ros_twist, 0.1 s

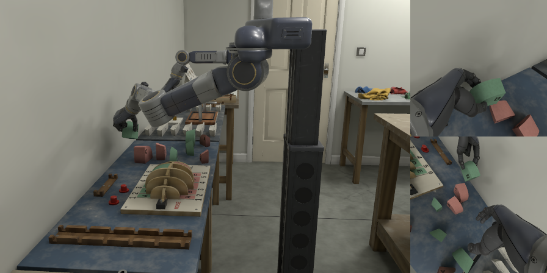R 414 -459 201, -24 -8 -97, 91 34 -26, 61, tips 15 9 125, 23 84 125, 6 85 125, -10 40 66, -21 39 60. L 573 -243 149, -6 -49 -87, -99 12 1, 34, tips 15 -21 124, 24 -70 125, 6 -70 125, -10 -43 56, -22 -42 51. Base. Camera 114 1269 553, 8 -96 -27, -100 -8 -1

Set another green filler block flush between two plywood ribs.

right_twist: {linear: {x: 0.000, y: 0.011, z: 0.005}, angular: {x: 0.00, y: 0.00, z: 0.00}}
right_gripper: {position: 0.061}
right_thumb: {thumb_x: 0.000, thumb_y: 0.000, thumb_z: 0.000}
right_index: {index_x: 0.000, index_y: 0.000, index_z: 0.000}
right_middle: {middle_x: 0.000, middle_y: 0.000, middle_z: 0.000}
right_ring: {ring_x: 0.000, ring_y: 0.000, ring_z: 0.000}
right_little: {little_x: 0.000, little_y: 0.000, little_z: 0.000}
left_twist: {linear: {x: -0.055, y: 0.146, z: -0.012}, angular: {x: 0.02, y: 0.00, z: -0.65}}
left_gripper: {position: 0.019}
left_thumb: {thumb_x: 0.000, thumb_y: 0.000, thumb_z: 0.000}
left_index: {index_x: 0.000, index_y: 0.000, index_z: 0.000}
left_middle: {middle_x: 0.000, middle_y: 0.000, middle_z: 0.000}
left_ring: {ring_x: 0.000, ring_y: 0.000, ring_z: 0.000}
left_little: {little_x: 0.000, little_y: 0.000, little_z: 0.000}
cmd_vel: {linear: {x: 0.000, y: 0.000}, angular: {z: 0.00}}
